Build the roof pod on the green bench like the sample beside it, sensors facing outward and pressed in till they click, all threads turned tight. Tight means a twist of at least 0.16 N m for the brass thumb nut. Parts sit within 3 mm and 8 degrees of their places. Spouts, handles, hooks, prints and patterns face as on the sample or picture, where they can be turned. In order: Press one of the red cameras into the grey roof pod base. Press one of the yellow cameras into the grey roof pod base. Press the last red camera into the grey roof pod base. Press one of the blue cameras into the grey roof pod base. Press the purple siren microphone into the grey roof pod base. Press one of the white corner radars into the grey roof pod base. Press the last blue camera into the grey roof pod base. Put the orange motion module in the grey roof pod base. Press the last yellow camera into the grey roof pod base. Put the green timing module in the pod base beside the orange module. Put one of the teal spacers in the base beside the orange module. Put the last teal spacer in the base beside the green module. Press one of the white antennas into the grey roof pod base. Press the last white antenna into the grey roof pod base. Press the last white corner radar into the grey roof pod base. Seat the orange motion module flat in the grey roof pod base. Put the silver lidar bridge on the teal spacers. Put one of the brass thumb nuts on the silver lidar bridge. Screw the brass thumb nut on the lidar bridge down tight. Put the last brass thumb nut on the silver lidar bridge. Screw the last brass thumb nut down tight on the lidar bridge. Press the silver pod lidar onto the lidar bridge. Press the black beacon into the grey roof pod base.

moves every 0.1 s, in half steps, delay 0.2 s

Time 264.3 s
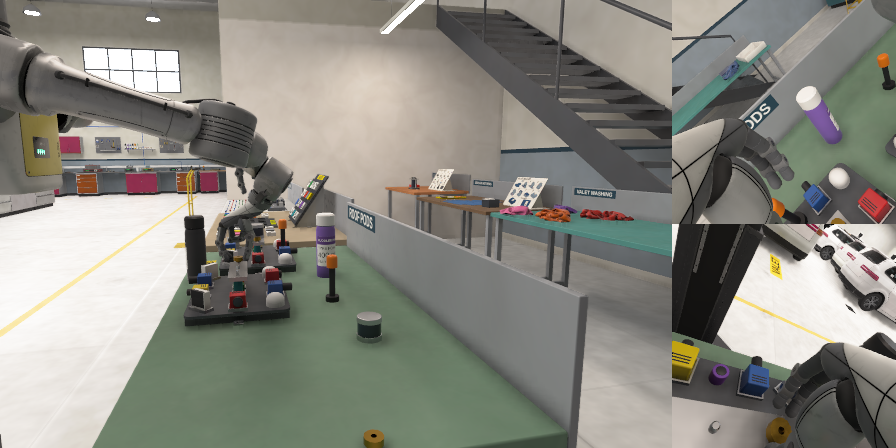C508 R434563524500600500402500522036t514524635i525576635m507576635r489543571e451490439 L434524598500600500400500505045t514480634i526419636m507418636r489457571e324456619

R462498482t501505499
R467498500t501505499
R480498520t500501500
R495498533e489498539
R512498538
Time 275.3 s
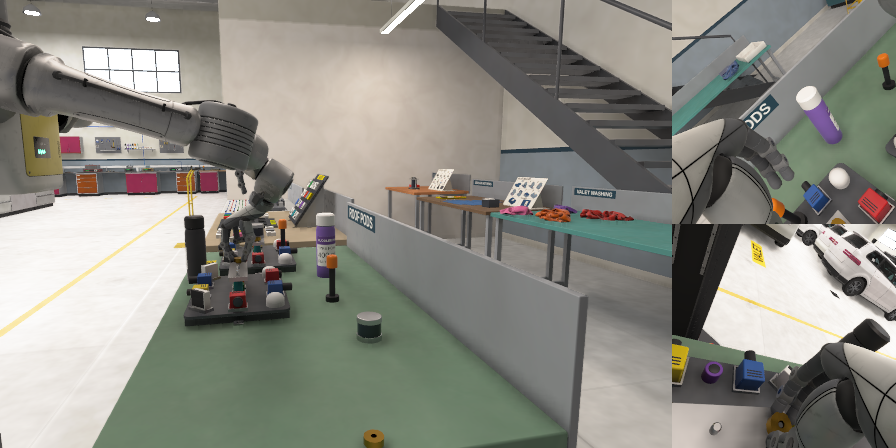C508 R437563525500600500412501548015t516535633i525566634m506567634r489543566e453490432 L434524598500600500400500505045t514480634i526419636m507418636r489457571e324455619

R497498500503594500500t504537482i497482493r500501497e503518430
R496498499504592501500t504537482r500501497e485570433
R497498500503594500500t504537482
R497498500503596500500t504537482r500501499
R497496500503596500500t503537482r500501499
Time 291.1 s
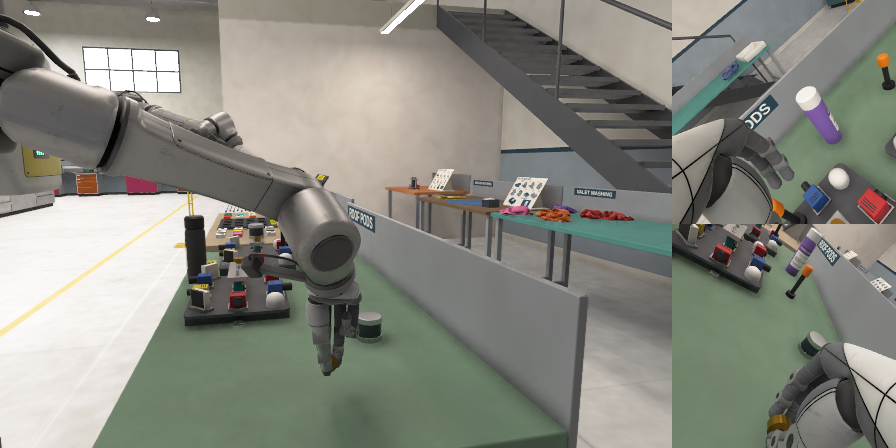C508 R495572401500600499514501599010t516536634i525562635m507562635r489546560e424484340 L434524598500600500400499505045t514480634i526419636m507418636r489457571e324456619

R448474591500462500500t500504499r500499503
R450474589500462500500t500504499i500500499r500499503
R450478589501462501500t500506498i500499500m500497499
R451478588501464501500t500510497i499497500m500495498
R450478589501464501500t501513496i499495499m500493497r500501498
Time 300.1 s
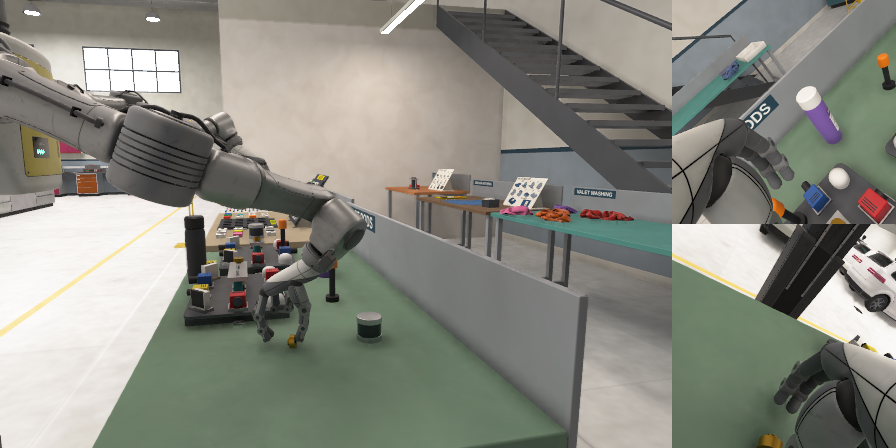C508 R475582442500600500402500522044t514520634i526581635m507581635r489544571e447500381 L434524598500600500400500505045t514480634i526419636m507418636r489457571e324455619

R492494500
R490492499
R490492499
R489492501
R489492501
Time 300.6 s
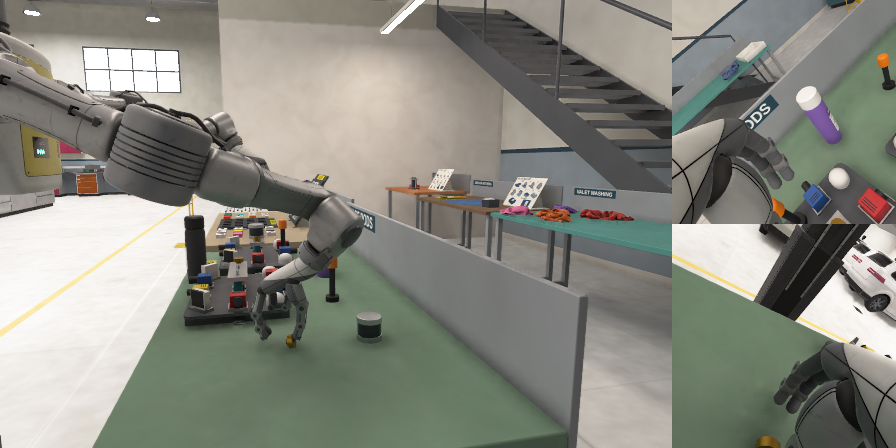C508 R474581443500600500402500522044t514520634i526581635m507581635r489544571e447499380 L434524598500600500400500505045t514480634i526419636m507418636r489457571e324455619

R490494502
R492496500
R494498500
hold
hold
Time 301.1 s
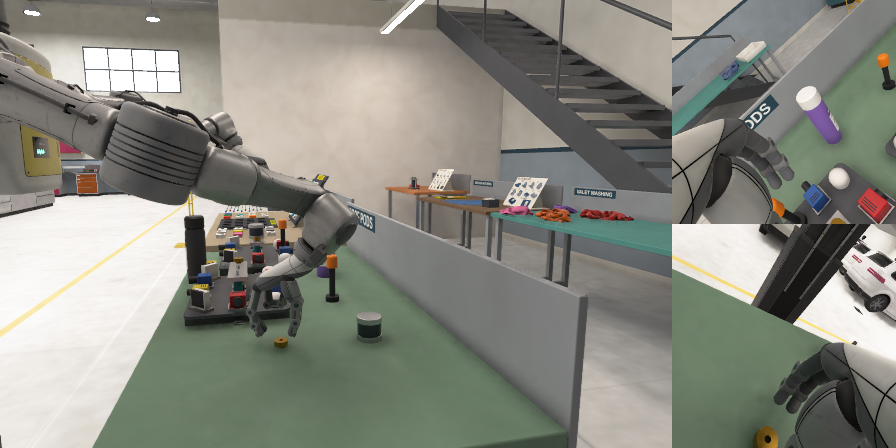C508 R472580443500600500403500522044t514520634i526581635m507581635r489544571e446499379 L434524598500600500400500505045t514480634i526419636m507418636r489457571e324455619

hold
R507502495500500503500t501504500i500496500m500496500
R512508492i500498500m500498500
R509516492500500503500t501510498i499496499m499496499r500500498
R503520494t500501500i500498500m500498500r500500501
R499516499t500504499i500497500m500497499r501500500
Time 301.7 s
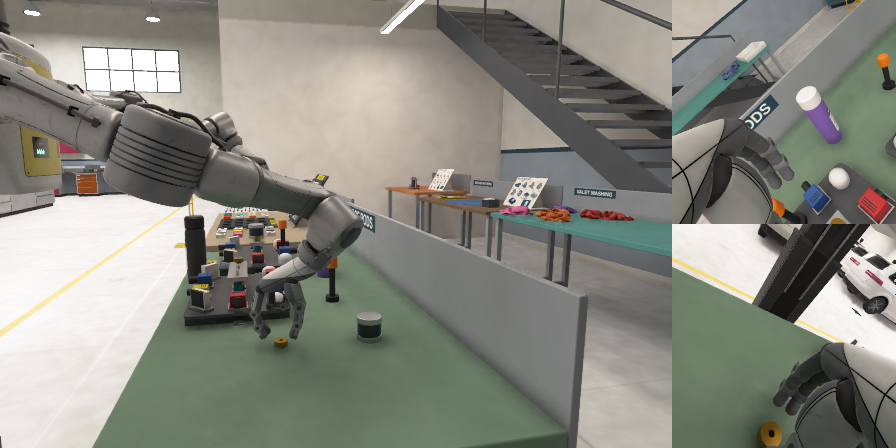C508 R474582442498600500403498522036t514526634i526578635m507578635r489544571e447500381 L434524598500600500400500505045t514480634i526419636m507418636r489457571e324456619

R497510500t499497501i500501501m500500501r500500501
Ri500501500
Rm500501500
R500498497t500499500
hold
hold
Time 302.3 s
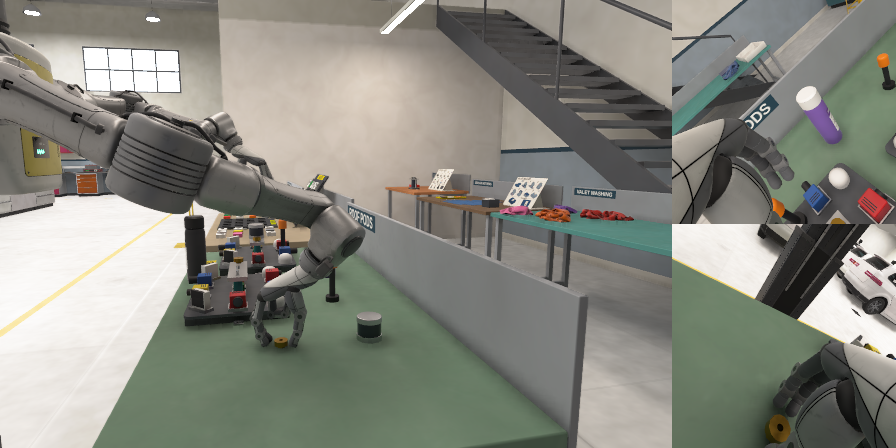C508 R474585442498600500403498522036t514525634i526577635m507577635r489544571e446502382 L434524598500600500400500505045t514480634i526419636m507418636r489457571e324455619

hold
Rt501504500i500497500m500497500
Rt501508500i500494500m500494500
Rt502510500i500491500m500491500
Rt501505500i500496500m500496500
Rt501504500i500495500m500496500
Rt500502499i500499500m500499500
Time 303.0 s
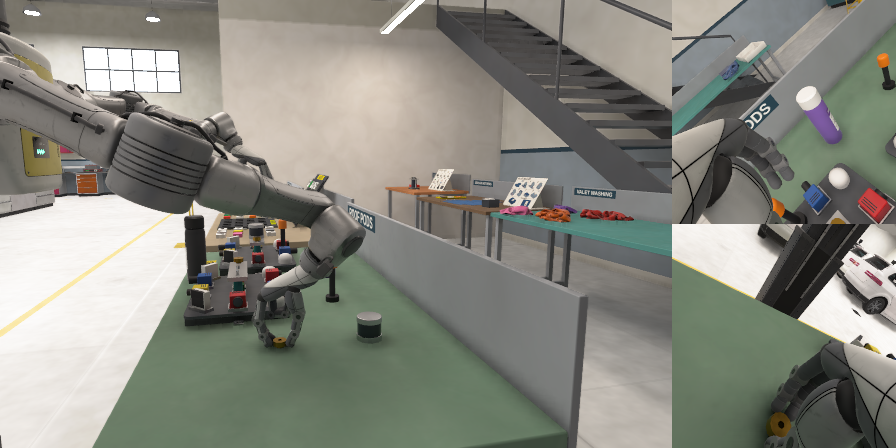C508 R474584442498600500403498522021t516533635i526570635m507570635r489544571e446502382 L434524598500600500400500505045t514480634i526419636m507418636r489457571e324455619

Rt501508498i499497499m500497499r500500498
Rt501513496i499495498m500495498r500500497
Rt501514496i499494498m500494497r500500497
Rt501513496i499493498m499493497r500500497
Rt501513496r500500497
Rt501513496r500500497
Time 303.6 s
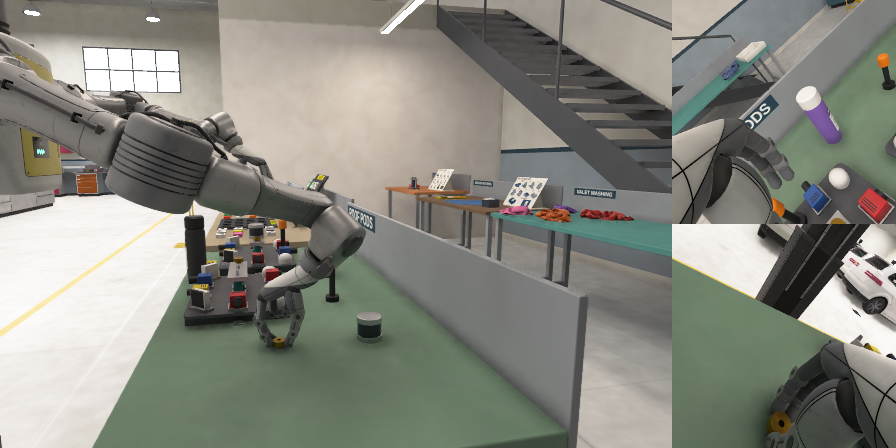C508 R474585442498600500403498522018t516535634i526568635m507569635r489544568e446502382 L434524598500600500400500505045t514480634i526419636m507418636r489457571e324455619

Rt501512496r500501497
Rt500512496r500501497
Rt500512496r500501497
Rt500512497r500501497
Rt500512497
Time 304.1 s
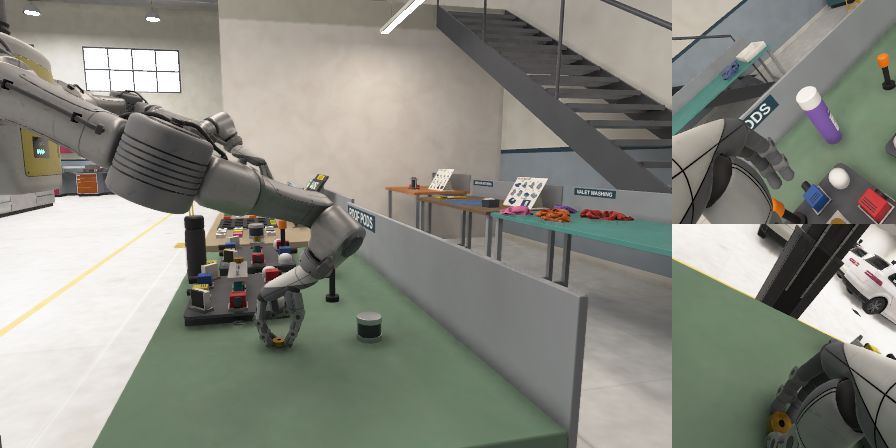C508 R474585442498600500403498522017t516535634i526568635m506568635r489545563e446502382 L434524598500600500400500505045t514480634i526419636m507418636r489457571e324455619

Rt500512497r500501499
Rt500513496
R497492500t500514496i499493498
R496480502t500514496
R489466515t500514496e507478498
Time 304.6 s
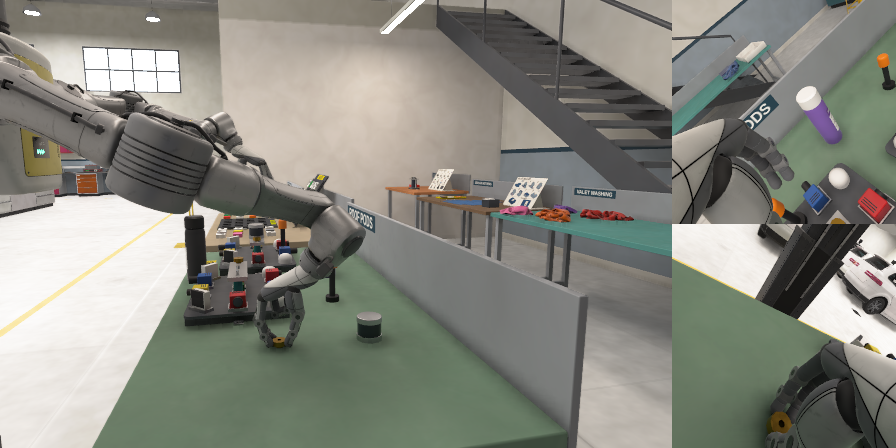C508 R474585442498600500403498522017t516535634i526568635m506568635r489546560e446502382 L434524598500600500400500505045t514480634i526419636m507418636r489457571e324455619

R478452534500502500500t500514496
R466446556500504500500t500514496
R457446569500504500500t500514496
R452448578501504499500t500514496
R451450579501504499500t499514496
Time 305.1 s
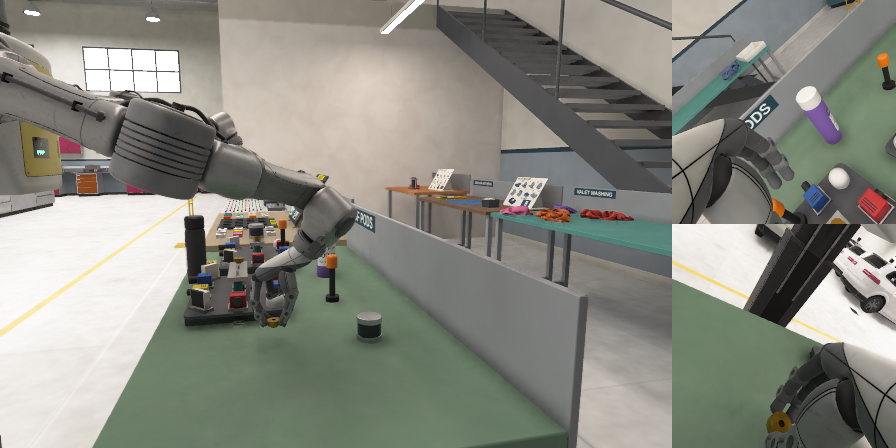C508 R468574452498600500403498524017t516535634i526568635m506568635r489546560e448497382 L434524598500600500400500505045t514480634i526419636m507418636r489457571e324456619

R452452581500504500500t499514496i499492498
R452456581500504500500t499514496e515490546
R449458581500506500500t499514496e515488549
R449460581t499514496e513492552
R451468579503504500500t499514495m501493498e510500557
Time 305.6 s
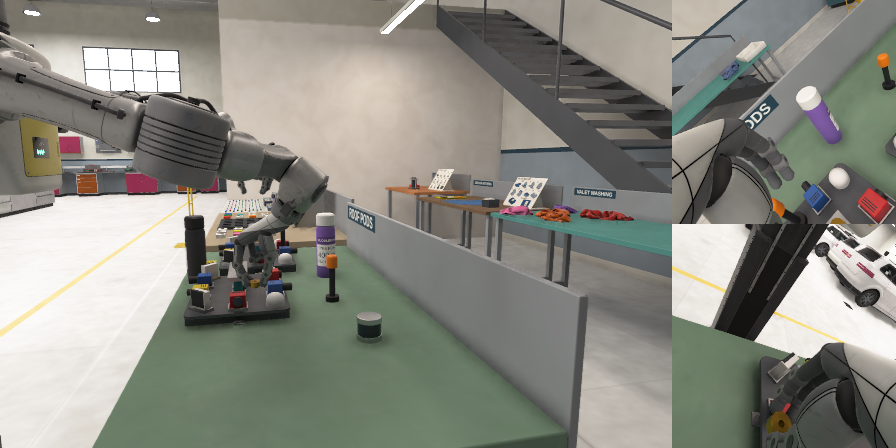C508 R455561474500600499404500528017t516535634i526568635m506568635r489546560e452494392 L434524598500600500400500505045t514480634i526419636m507418636r489457571e324456619

R453482576503504500500t499514495
R462496560501504499500t499514496
R475506537t499514496
R488508516t499514496
R495504503t499514495i498493498
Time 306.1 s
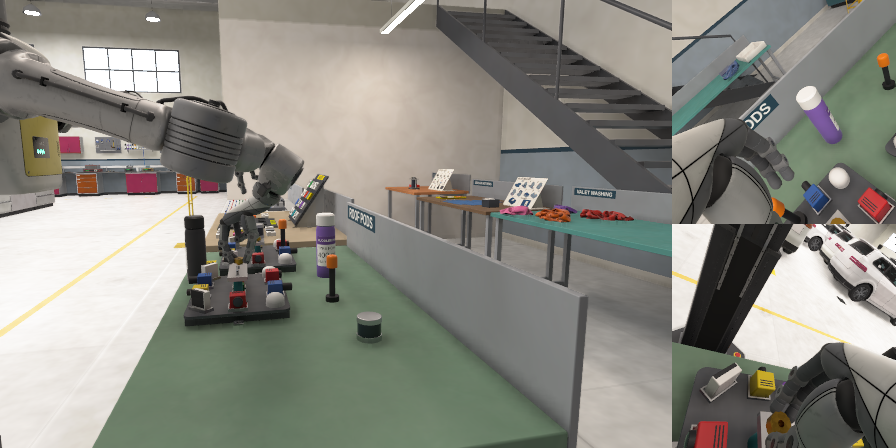C508 R444556492500600499405501531017t516535634i526568635m507568635r489546560e454494404 L434524598500600500400500505045t514480634i526419636m507418636r489457571e324455619

Rt499514495
Rt499514496
Rt499514496
Rt499514496
Rt499514496
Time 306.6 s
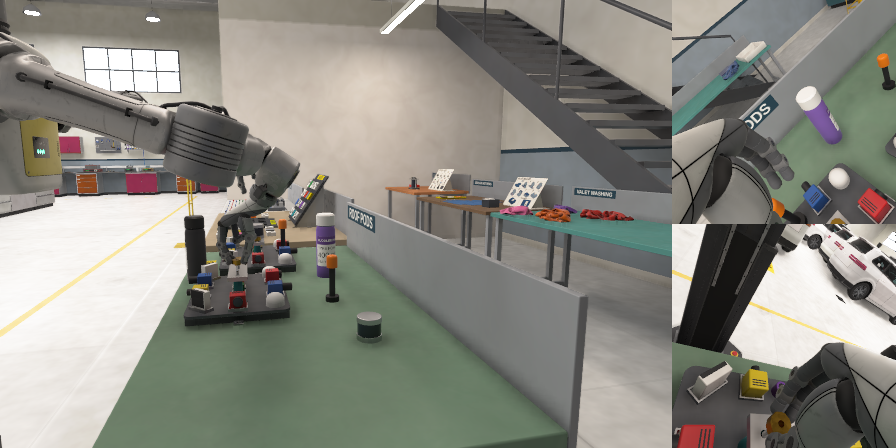C508 R443557495501600500405501531017t516535634i525568635m507568635r489546560e453496406 L434524598500600500400500505045t514480634i526419636m507418636r489457571e324455619

R500498497t499514496
Rt499514496
Rt499514496
Rt499514496
Rt499514496
Rt499514496
R497504497t499514496i499493498
R496508496t499514496
R496512496t499514496
R497514497t499514496
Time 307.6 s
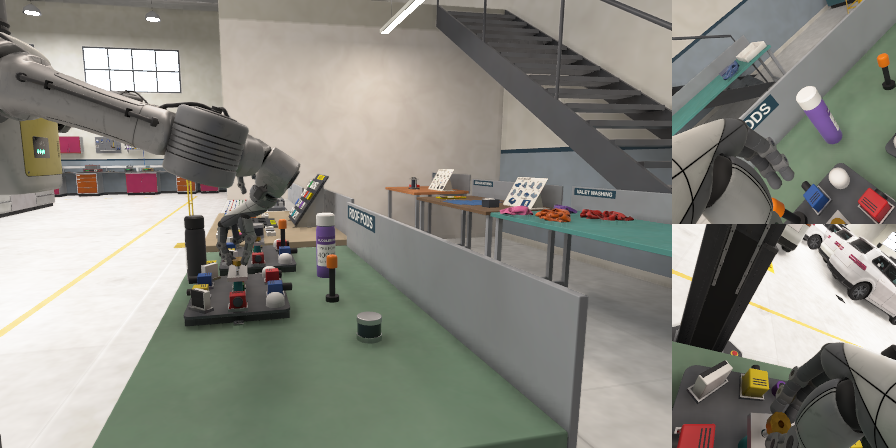C508 R443558495500600500405501531017t516534634i526568635m507568635r489546560e453496406 L434524598500600500400500505045t514480634i526419636m507418636r489457571e324455619

R499516499t499514496
R499514499t499514496
R499510499t499514496
R498502496t499514495
Rt499515495
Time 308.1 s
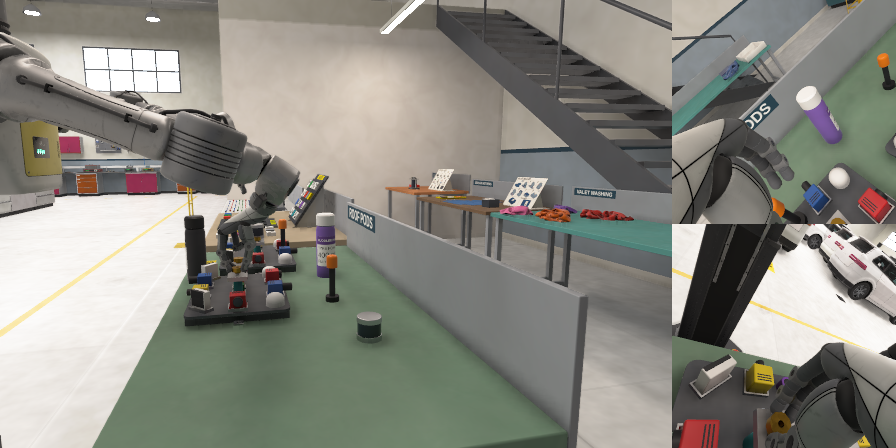C508 R443562495500600500405500531017t516534634i526567635m507568635r489546560e452498406 L434524598500600500400500505045t514480634i526419636m507418636r489457571e324455619

Rt499515495
R498500496500504500500t499518495i499492498m499492497
R497500497500516500500t500525491i498488496m499488495
R494500497500534500500t500526490
R496502499500566500500t501528490i498487496m499487495
R496502499500594500500t501528489
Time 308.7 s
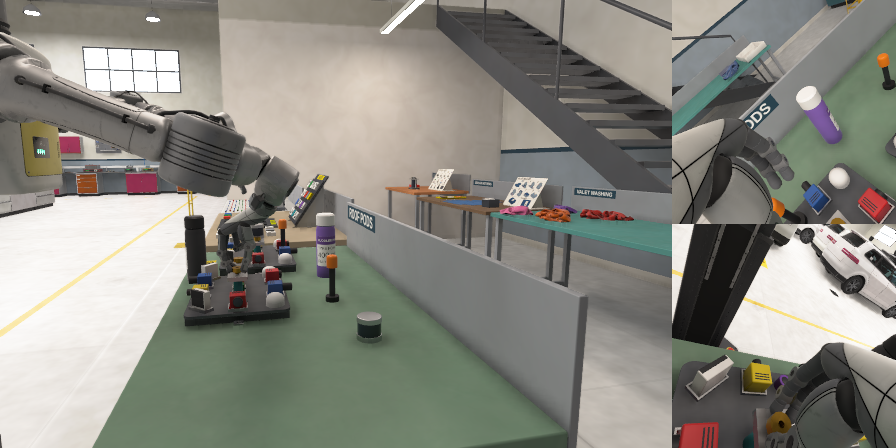C508 R443562495500600500408500539016t516534634i526566635m507567635r489546560e452499405 L434524598500600500400500505045t514480634i526419636m507418636r489457571e324456619

R497502497500608500500t501528489m500489495
R497502497503610500500t500527490i497489496
R497502500503608500500t500525491m500490496
R497502500503602500500t500524491i498490496
R497500500504566498500t500523492i498490497m500491497
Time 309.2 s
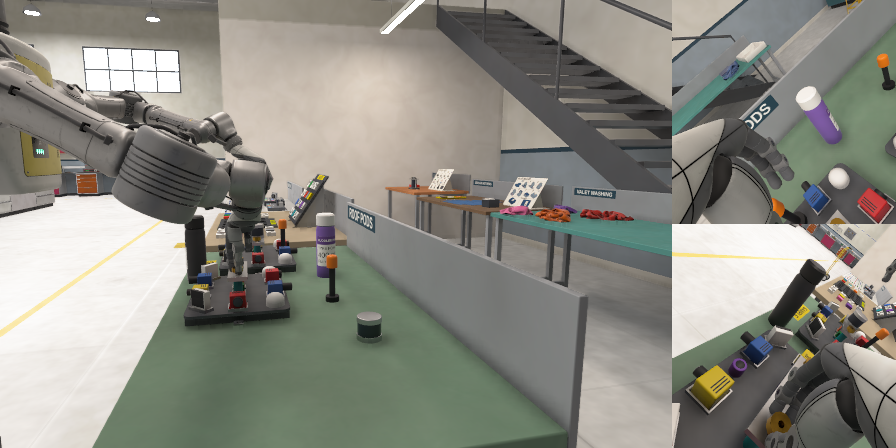C508 R442563495500600499472501596016t516535634i526566635m507567634r489546560e446505386 L434524598500600500400500505045t514480634i526419636m507418636r489457571e324455619

R497500500504526498500t500523492i498491497
Rt500523492
R499500501500500500500t499523492
Rt499522492
Rt499522492m499492496
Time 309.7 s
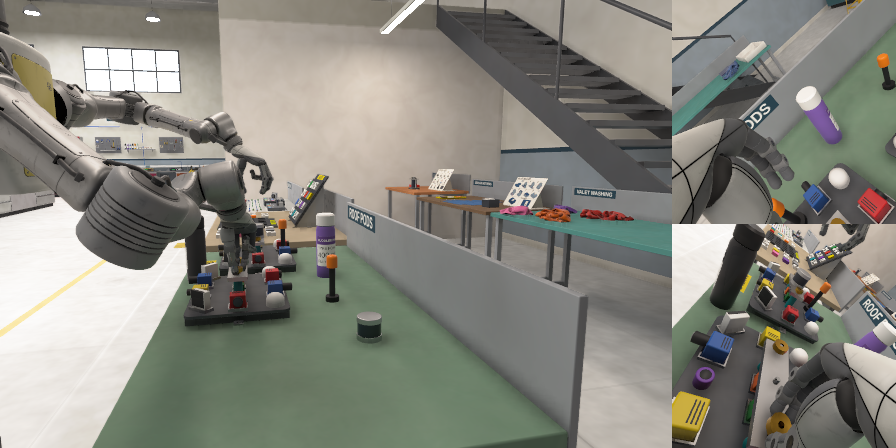C508 R442562495500600500511500599016t516534634i525566635m507567635r489546560e437518382 L434524598500600500400500505045t514480634i526419636m507418636r489457571e324456619

R499500499t499517495i499494498m500494498
R499498499t500506499i500498500m500498500
Rt500499500i500501500m501500500
R499498499m500501500
R499498499500492500500i500501500
R497498497500456500500t500500499i500501500m500501500
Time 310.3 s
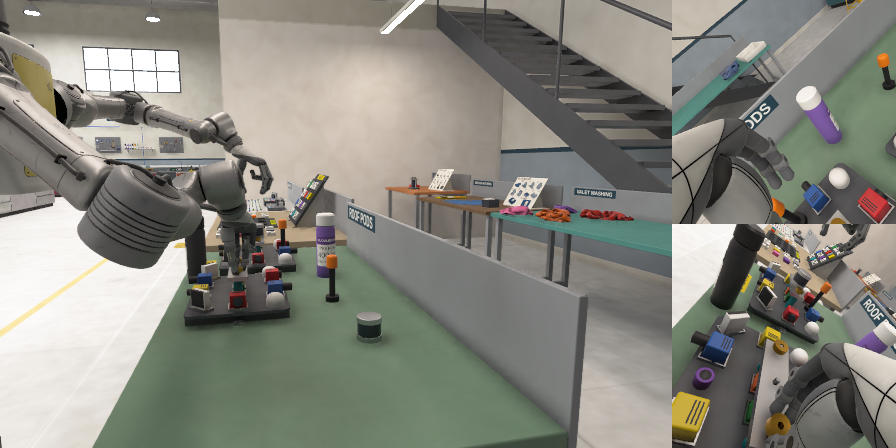C508 R442562495500600500511500599019t515532635i526567635m507567635r489546560e437518382 L434524598500600500400500505045t514480634i526419636m507418636r489457571e324456619

R497498497500416500500t500498500i500503500m500504500e556414518
R500500497500398500500t499494500i500507500m500507500r500499503
R501498499500394500500t499493500i500507500m500508500r500499506
R500494497500394500500t499496500m500504500r500499506e539452583
R496494499500402503500t500499500r500499506
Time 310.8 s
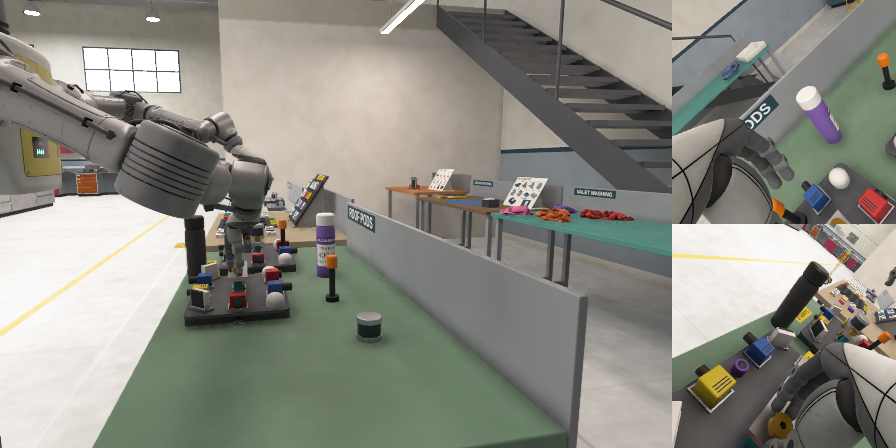C508 R442563495501600499452501588029t515527634i526573635m507574635r489545562e447504386 L434524598500600500400500505045t514480634i526419636m507418636r489457571e324456619

R484494497500436503500t500501500r500499505
R473496494
R462498485
R457498483
R458498492t501505499
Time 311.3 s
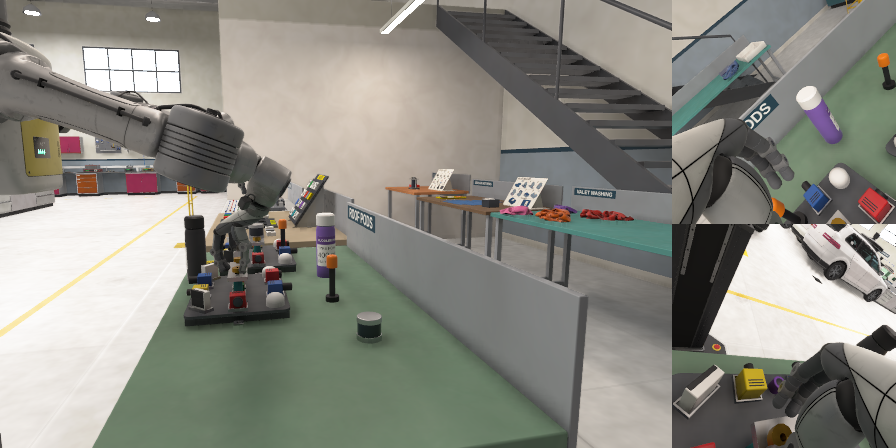C508 R438562494500600500412500548038t514521635i526575635m507576635r489544571e452497399 L434524598500600500400500505045t514480634i526419636m507418636r489457571e324455619

R468498509t501505499
R487498523t500501500
R505500534
R522498533
R536498529
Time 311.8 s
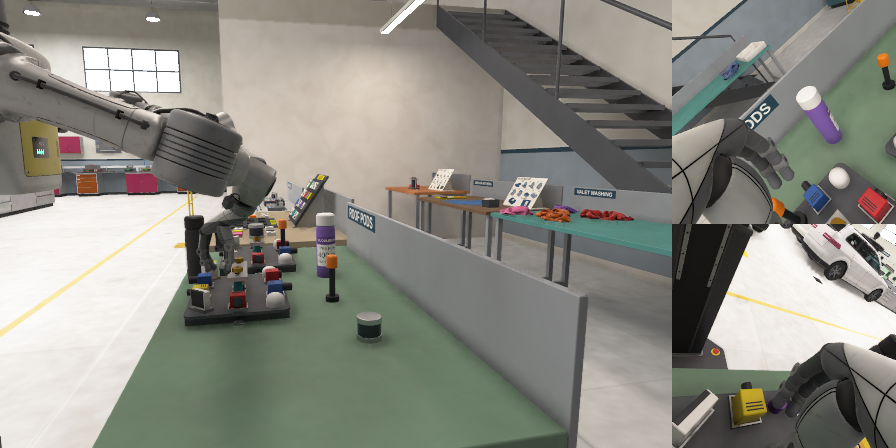C508 R432562497500600499412500548031t515528634i526576635m507576635r489544571e452499403 L434524598500600500400500505045t514480634i526419636m507418636r489457571e324456619

R543500517t499493501
R543500503t498490501e505488515
R530500484t498488501
R514500469
R494498462t500500501
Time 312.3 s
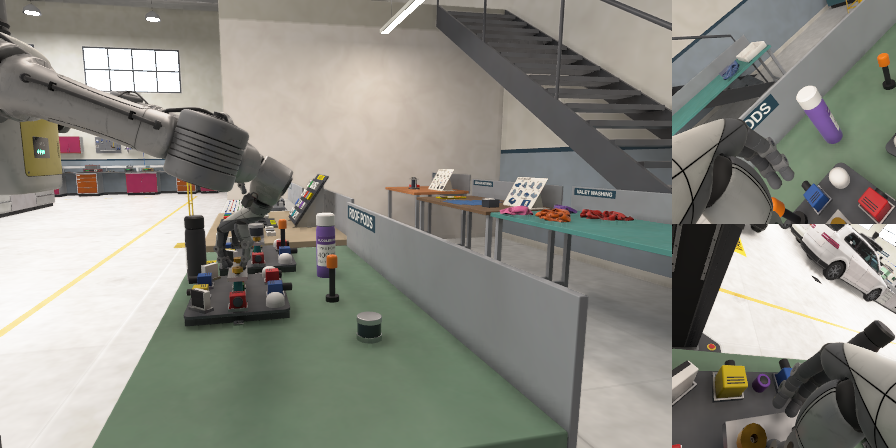C508 R441562502500600500412500548033t515526634i526576635m507576635r489544571e453498408 L434524598500600500400500505045t514480634i526419636m507418636r489457571e324456619

R475498462t500503500
R464498468
R458500475t501505499
R458500492t501506499
R468498509t501506499
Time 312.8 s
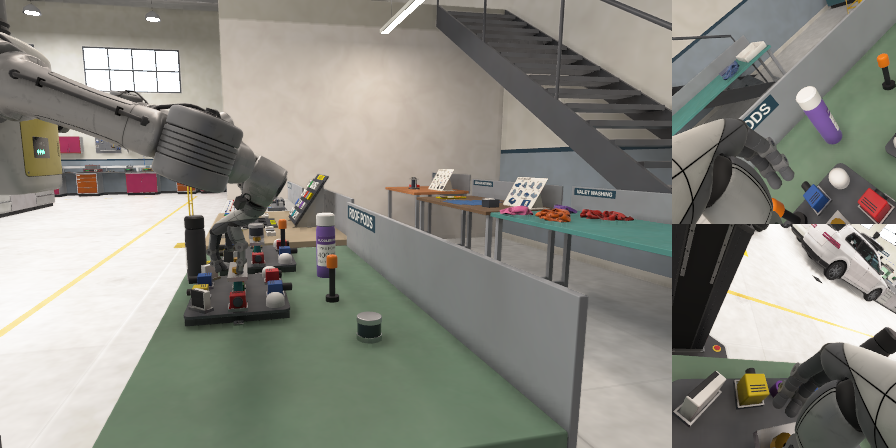C508 R437562493500600500412500548039t514521635i526576635m507576635r489544571e452497400 L434524598500600500400500505045t514480634i526419636m507418636r489457571e324455619

R487498523t500501500
R506498532
R522498533
R534498531t499497501
R542500519t499493501
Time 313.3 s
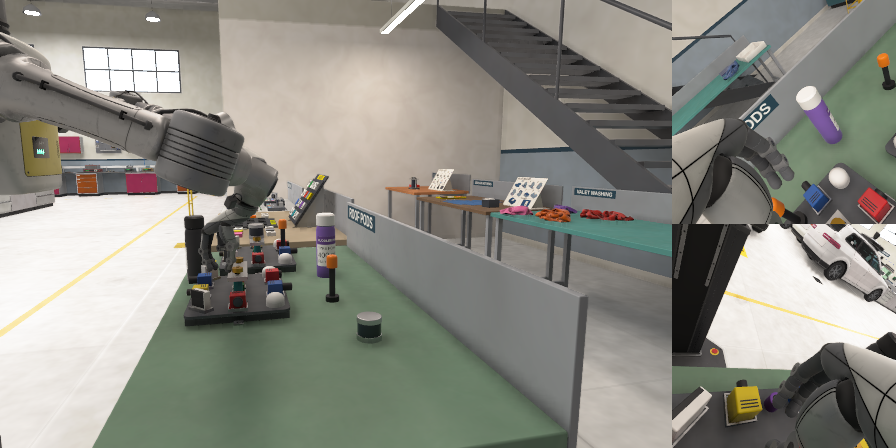C508 R432562498500600499412500548029t515530633i526576635m507576635r489544571e452499403 L434524598500600500400500505045t514480634i526419636m507418636r489457571e324456619

R543500503t498490502
R530500484t498489502
R515498471t499492501
R494498462t500499500e500496473
R475498462t500503499e500494467
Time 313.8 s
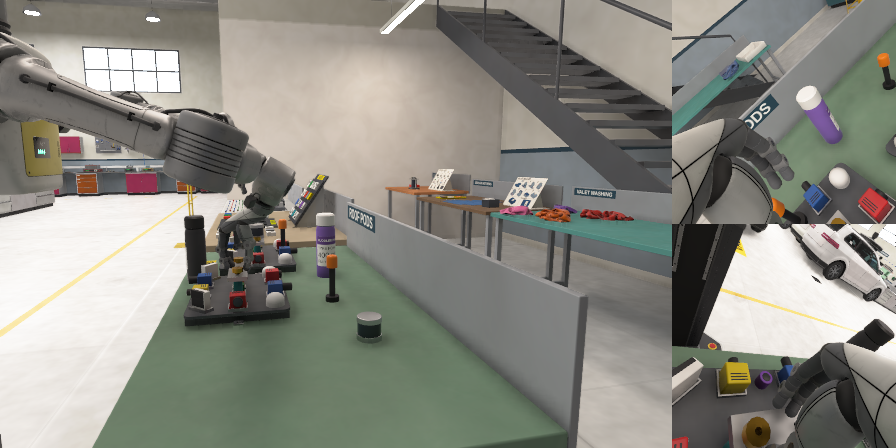C508 R441563500500600500412500548036t514523635i526576635m507576635r489544571e453498407 L434524598499600500400499505045t514480634i526419636m507418636r489457571e324456619

R464498468
R458498475t501505499
R458498492t501507499
R468498509
R487500523t500501500
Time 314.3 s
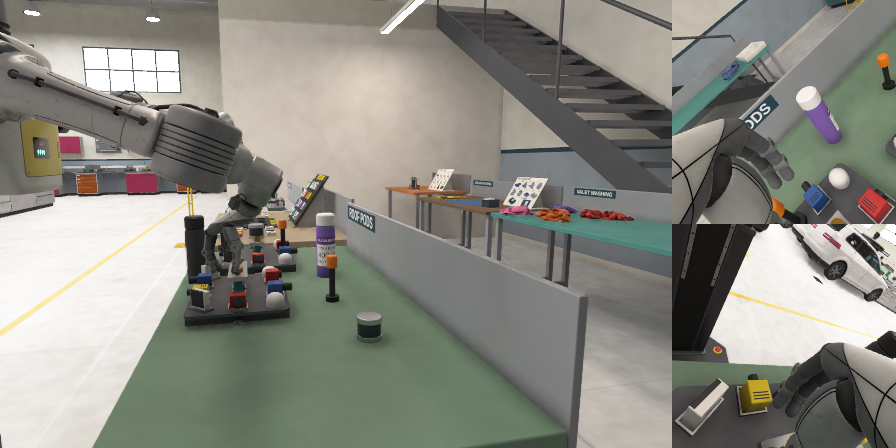C508 R434562493500600500412500548036t514524634i526576635m507576635r489544571e452497398 L434524598500600500400500505045t514480634i526419636m507418636r489457571e324456619

R506500532
R522498533
R534498531t499497501
R542498519t499493501
R543500503t498490502
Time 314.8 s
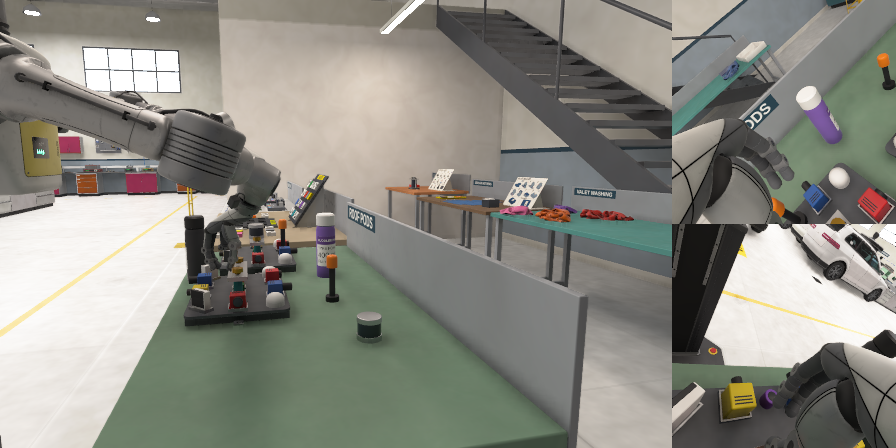C508 R434562500500600500412500548027t516533633i526576635m507576635r489544571e452498404 L434524598500600500400500505045t514480634i526419636m507418636r489457571e324456619

R530500484t498489502
R515498471
R494498462t500501500
R479498463
R496498478
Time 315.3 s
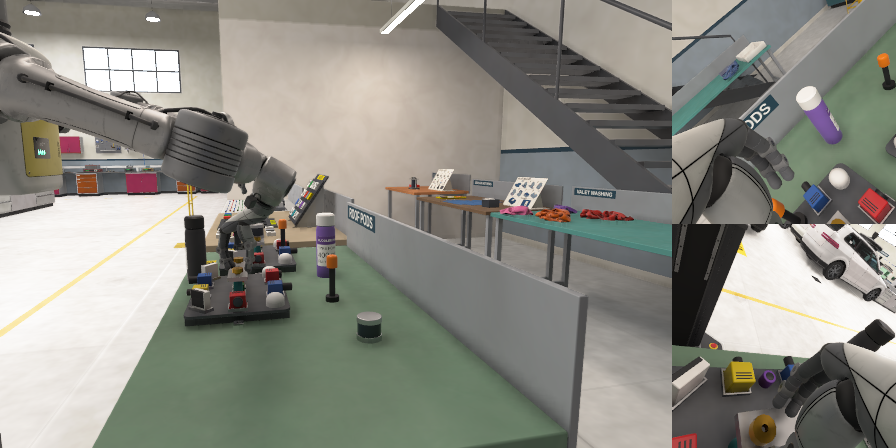C508 R441562497500600500412500548037t514522635i526576635m507576635r489544571e453498403 L434524598500600500400500505045t514480634i526419636m507418636r489457571e324456619

R514500494t501504499
R514500499
hold
R500498497
hold
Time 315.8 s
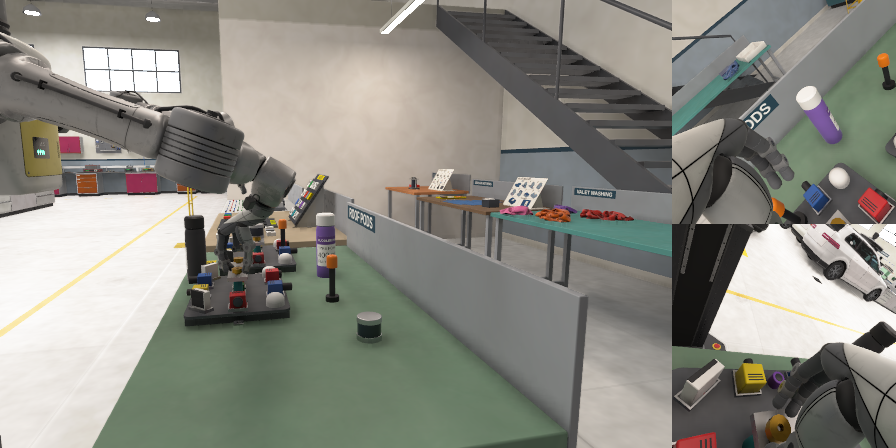C508 R442563495500600500412500548033t515526634i526576635m507576635r489544571e452498401 L434524598500600500400500505045t514480634i526419636m507418636r489457571e324456619

R497498497
R487498496500498500500e501494501
R474498493
R462496488
R455498484
R458498492
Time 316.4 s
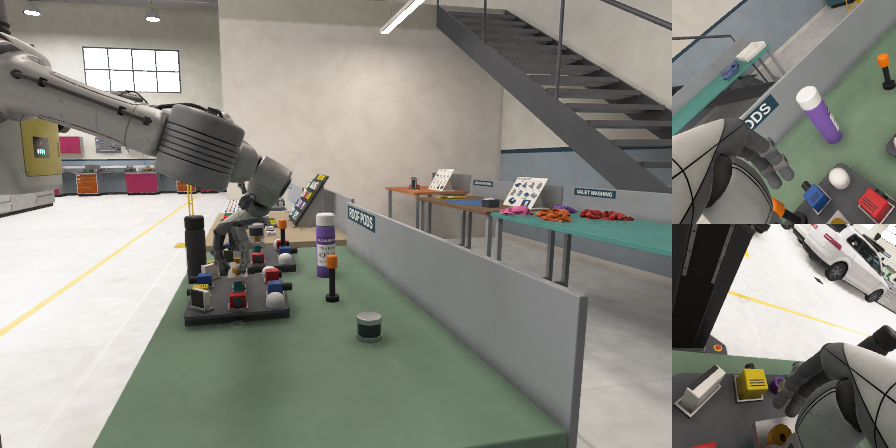C508 R438562494500600500412500547038t514522634i526576635m507576635r489544571e452497400 L434524598499600500400499505045t514480634i526419636m507418636r489457571e324455619

R469498507t501505500
R487500523t500501500
R503500532
R520498534
R534496531
